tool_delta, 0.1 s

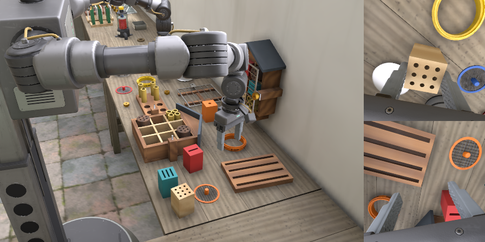R 153 638 876, 0 100 0, -73 0 -68, 74. L -90 688 1637, 0 100 0, -73 0 69, 51. Base. Camera 1585, 0 54 84, 100 0 0

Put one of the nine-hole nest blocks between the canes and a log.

R500501500500500500500 L502498448500500500490 B500500500
